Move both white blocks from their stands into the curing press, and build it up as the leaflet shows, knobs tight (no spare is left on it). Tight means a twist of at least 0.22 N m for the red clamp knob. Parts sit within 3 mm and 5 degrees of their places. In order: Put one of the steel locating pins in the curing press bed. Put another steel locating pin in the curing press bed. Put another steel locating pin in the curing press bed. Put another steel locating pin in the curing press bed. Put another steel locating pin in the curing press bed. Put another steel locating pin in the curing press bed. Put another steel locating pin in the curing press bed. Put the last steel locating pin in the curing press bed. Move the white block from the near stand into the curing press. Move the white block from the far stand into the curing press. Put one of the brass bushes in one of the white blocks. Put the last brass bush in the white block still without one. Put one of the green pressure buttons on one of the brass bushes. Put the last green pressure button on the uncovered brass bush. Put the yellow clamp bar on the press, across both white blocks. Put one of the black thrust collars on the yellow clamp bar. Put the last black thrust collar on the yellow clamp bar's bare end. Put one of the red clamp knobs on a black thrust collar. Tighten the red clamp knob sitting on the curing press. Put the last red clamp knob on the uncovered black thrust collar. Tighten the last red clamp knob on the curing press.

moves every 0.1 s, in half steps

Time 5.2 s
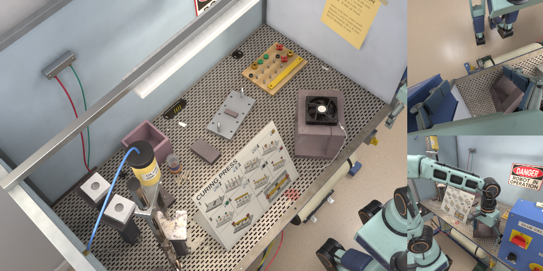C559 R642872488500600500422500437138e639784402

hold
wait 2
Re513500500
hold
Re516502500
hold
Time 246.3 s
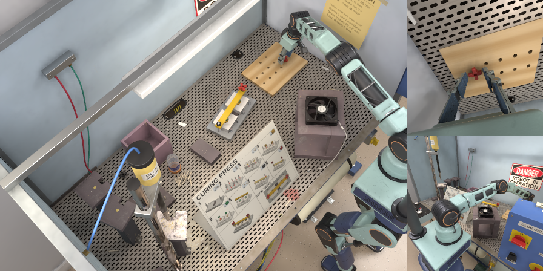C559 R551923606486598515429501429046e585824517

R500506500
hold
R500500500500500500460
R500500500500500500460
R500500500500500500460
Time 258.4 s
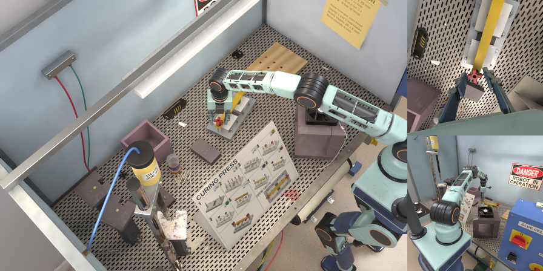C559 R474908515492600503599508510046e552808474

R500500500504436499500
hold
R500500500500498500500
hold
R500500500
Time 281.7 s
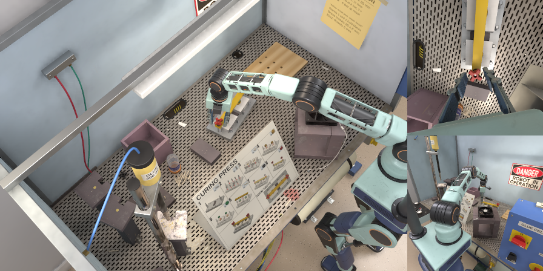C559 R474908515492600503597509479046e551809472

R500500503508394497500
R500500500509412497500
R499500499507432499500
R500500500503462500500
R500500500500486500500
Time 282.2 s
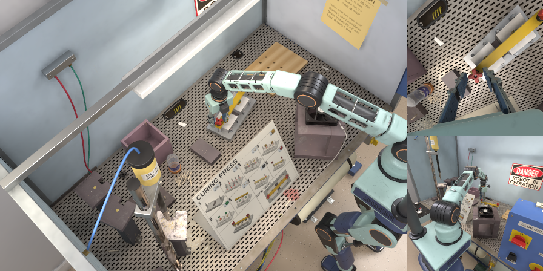C559 R474908515492600503586506551046e553809475

hold
hold
R500502500500502500460
R501500501500500500460
R500500500500500500460
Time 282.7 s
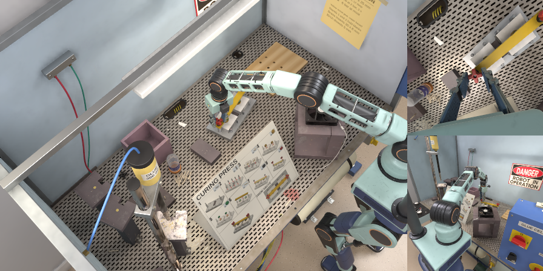C559 R474908515492600503586505551037e553809475

R499500499500500500462
hold
hold
R500500500499506501500
R500500500499528501500
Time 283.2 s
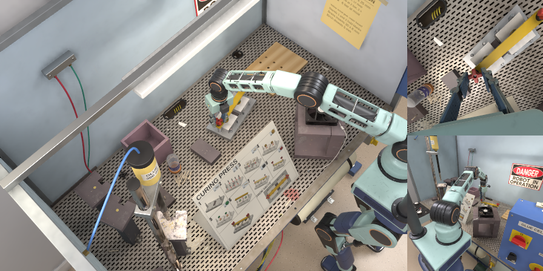C559 R474908515492600503588505547036e553809475

R499500499496554501500
R499500499491582503500e493502484
R499500499489600506500
R499500499490608507500
R499500499490608507500
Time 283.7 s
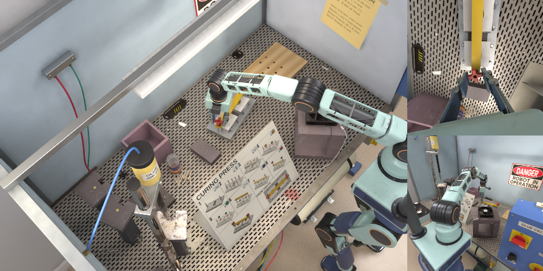C559 R474908515494600503593507464037e551810471

R497500500490610507500
R497500500491610506500
R497500500491610506500
R497500500491608506500e492502477
R497500500492608503500
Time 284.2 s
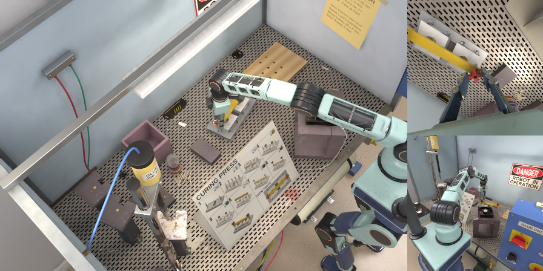C559 R474908515492600503526505404036e549811467

R497500500490610501500
R497500500489610503500
R497502500489610506500
R499502501489608506500
R499502501486610506500
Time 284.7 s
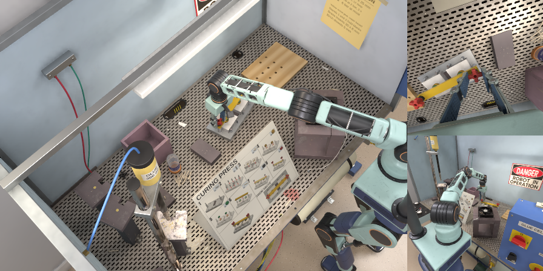C559 R474908515493600505423498437036e547813462

R499502501486610506500
R499502501487608507500e497508489
R499502501489610508500
R499502501490610507500
R499502501491610508500
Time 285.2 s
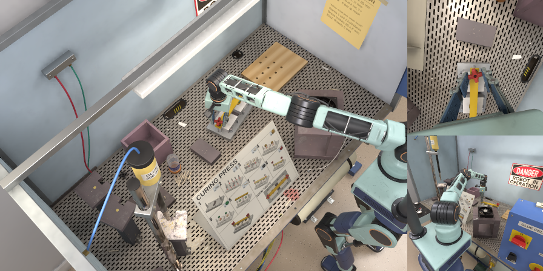C559 R474908515494600503406493535037e545817461

R500502500493608507500
R500502500491610506500
R500502500491610506500
R500502500493608504500
R500502500492606503500e493514487
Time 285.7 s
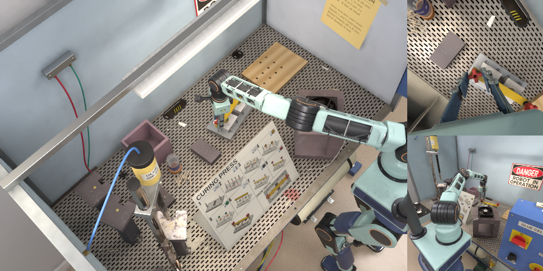C559 R474908515492600503483495598036e545817458

R500502500490590501500
R500502500493568501500
R500502500494540500500
hold
hold
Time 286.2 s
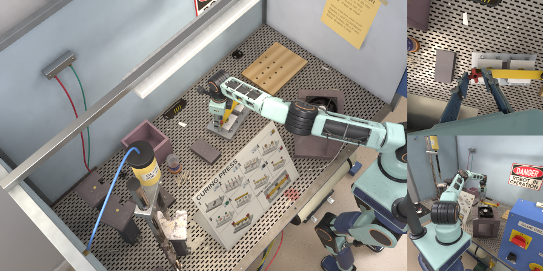C559 R474908515492600504525498597036e544820456

hold
R500502500497500500515
R500502500497500500510
hold
hold
R500500500500486500500
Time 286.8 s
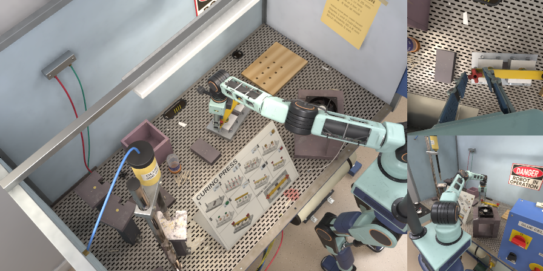C559 R474909515492600503526499597046e544820456

R500500500503462500500
R501500501504436499500
R500500500506416497500
R500500500507404499500
R500498500507402499500e503494503
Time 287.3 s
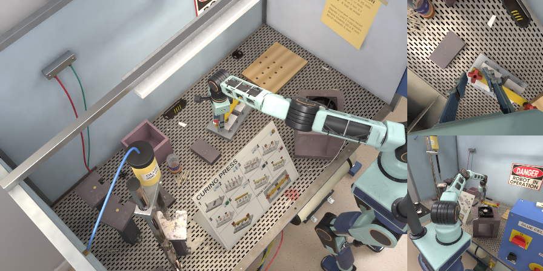C559 R474909515492600503463494593046e545818458

R500498500508402497500
R499500499509400497500
R500500500507400499500
R501500501507400499500
R500500500509400497500
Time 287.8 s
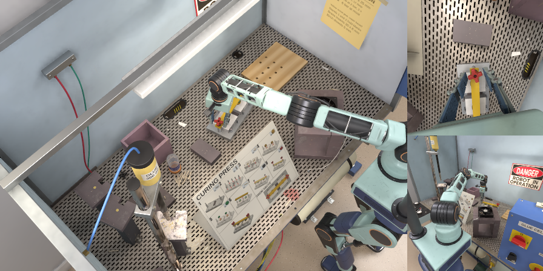C559 R474909515492600502403491523046e546816461

R500498500508402497500
R500500500507410499500
R500500500506426500500
R500500500504450499500e500500500
hold
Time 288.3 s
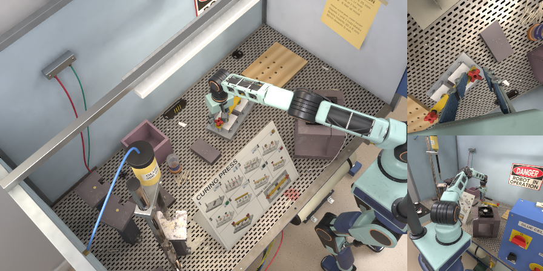C559 R474908515492600503413494451046e547814463

R500502500500496500500
R500500500
R500498500500500500500
R500498500500500500460
R500500500500500500460
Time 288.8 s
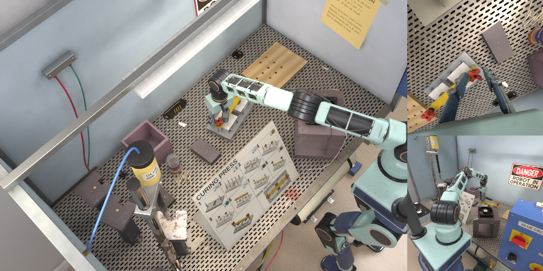C559 R474908515492600503414494449046e547814462

R500500500500500500460
R500500500500500500462
hold
hold
R500500500500514500500
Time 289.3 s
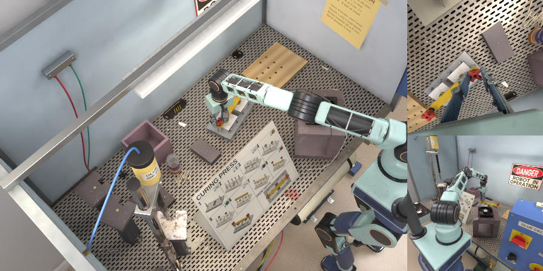C559 R474908515492600503414494449033e547814462

R500500500497540500500
R499500499496556501500
R499500499494558503500
R500500500493556504500
R500500500491556506500
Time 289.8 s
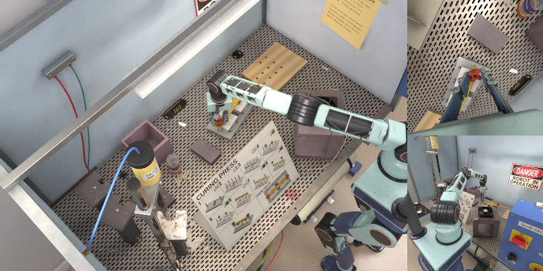C559 R474908515493600504400493493033e546815460

R500500500491554506500
R500500500493556504500
R500500500494544503500
R500500500497522503500
R500500500497508503500
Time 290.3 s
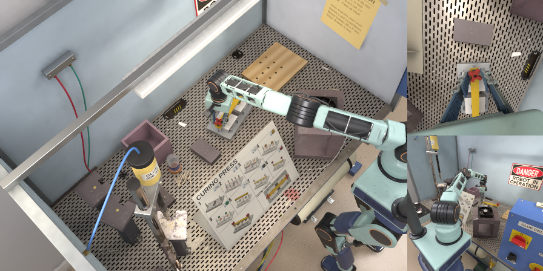C559 R474908515493600504405492531033e545816460

hold
hold
R500500500497504503519
hold
hold
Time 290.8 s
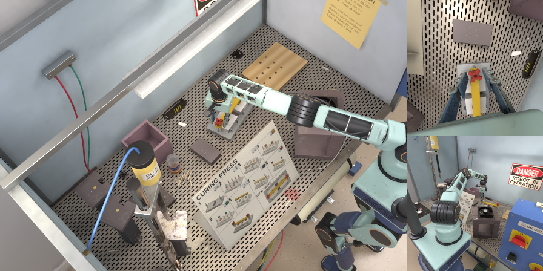C559 R474909515492600503406492533049e546816460

hold
hold
hold
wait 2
R500484500
R500464500
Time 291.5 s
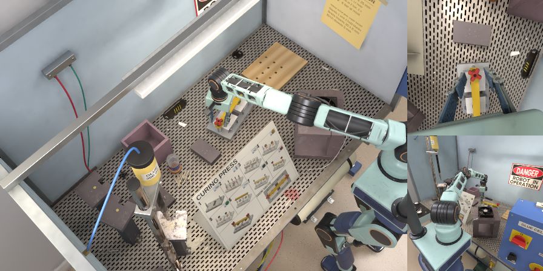C559 R474906515492600503406491533052e546815460

R501442499500496500500
R501428496500492500500e509468489
R509426492500484500500
R514432483500474500500
R520442483501470499500
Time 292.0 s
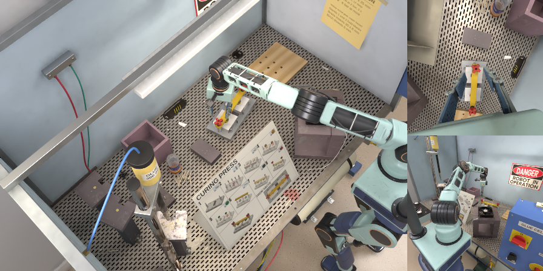C559 R476888513491600501402491519052e549804457

R518450482501468499500
R517456480499468499500
R517458483499470499500
R514468489500476500500
R509478492500484500500
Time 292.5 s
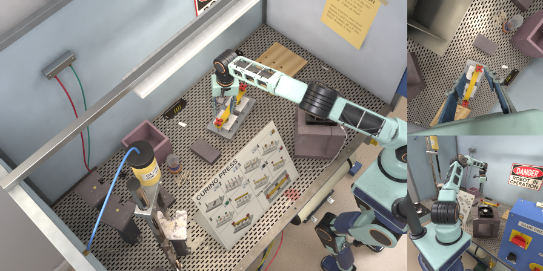C559 R480877508491600499401491492052e554793454

R504490496
R501498499499498499500
hold
hold
hold
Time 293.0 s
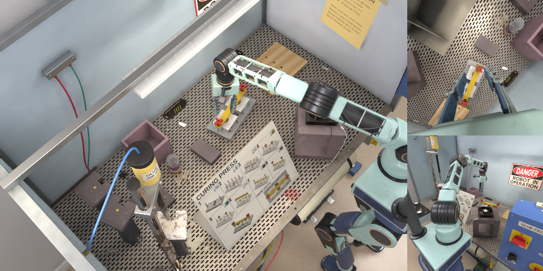C559 R481876508491600499401491490052e554792454

hold
hold
hold
hold
hold
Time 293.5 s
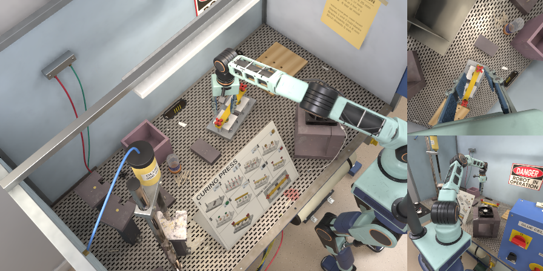C559 R481876508491600499401491490052e554792454

done
